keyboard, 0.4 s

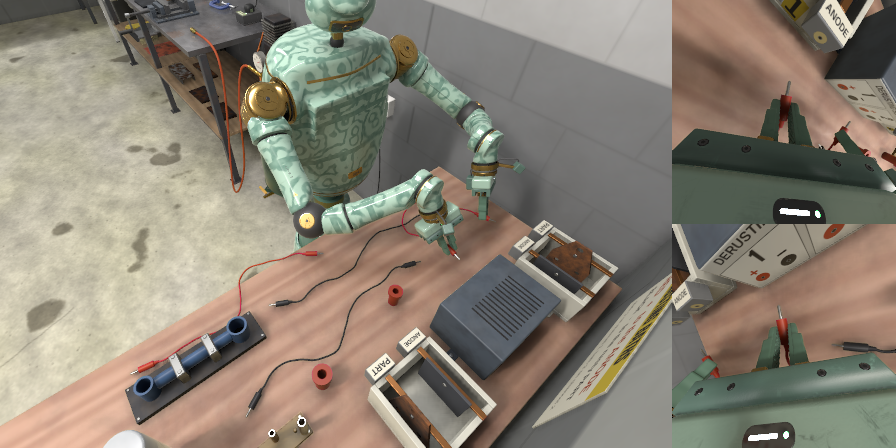R 312 754 570, 46 86 -20, -82 33 -47, 13. L 429 738 679, 14 89 -44, -49 -33 -81, 13. Base. Camera 842, 0 76 66, 100 0 0

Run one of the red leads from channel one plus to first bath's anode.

R> d26 f25 s5 i1 q5 l2 x13 L> d19 f11 s22 k3 e13 x13
